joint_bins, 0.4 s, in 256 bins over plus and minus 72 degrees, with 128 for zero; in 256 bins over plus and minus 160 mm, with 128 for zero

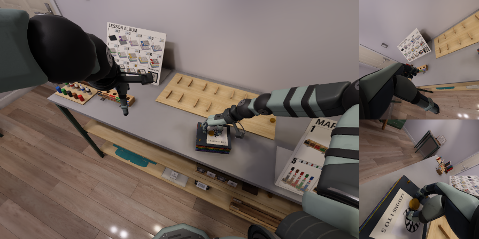R joints 123 46 21 102 5 -18 -90, 495 -241 870, -1 0 -100, 52 85 0, 38, tips 12 14 105, 20 64 105, 5 65 105, -9 34 55. L joints 158 13 53 110 53 -19 3, 475 60 1152, 0 0 -100, -100 0 0, 81, tips 13 10 103, 18 -89 104, 3 -89 105, -11 -90 102. Torso joints 729. Base. Camera 129 -18 1457, 62 -13 -77, -21 -98 0

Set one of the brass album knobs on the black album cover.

128 128 128 128 128 128 128 78 128 134 128 128 124 128 128 123 128 128 128 128 128 128 128 128 128 128 128 255 128 128 128 128 128 128 128 128 128 128 128 128 128 128 128 128
